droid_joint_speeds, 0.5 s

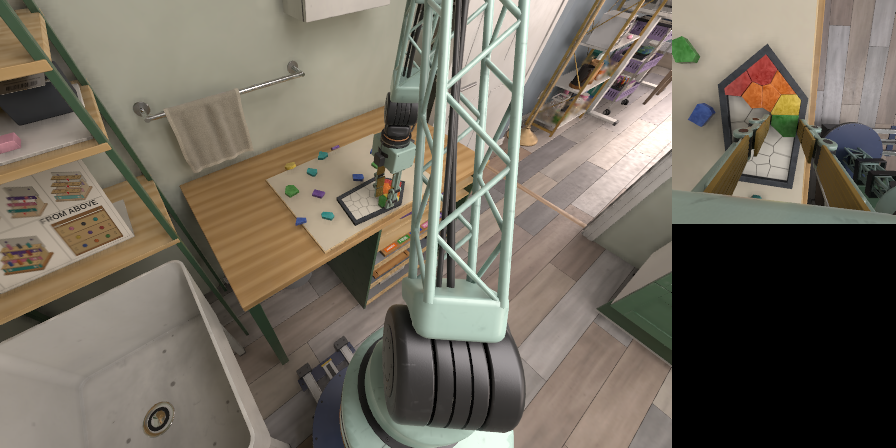R joints 41 43 122 1 15 56, 515 -416 53, 0 0 -100, -99 13 0, 56. Torso joints 160. Base. Camera 41 164 784, 50 -38 -77, -60 -80 0

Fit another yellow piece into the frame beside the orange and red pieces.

[0.08, 0.02, -0.34, 0.14, 0.38, -0.35, 0.62, 0.000, 0.000, 0.000, 0.000]
